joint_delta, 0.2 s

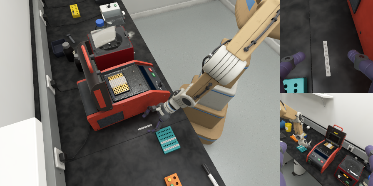R joints 127 74 -92 144 -16 17 -160, 261 -86 685, 19 96 -19, 97 -15 20, 126, tips 0 -74 146, 0 74 147. L joints 42 61 -123 72 15 -37 -133, 314 619 52, 51 44 -74, 65 -76 0, 70, tips 0 44 145, 0 -43 146. Torso joints 753. Camera 202 936 878, 23 -48 -85, -91 -42 -1

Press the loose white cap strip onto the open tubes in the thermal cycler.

R500501500500500501500500 L498497501494500503502495t500497497i500506493
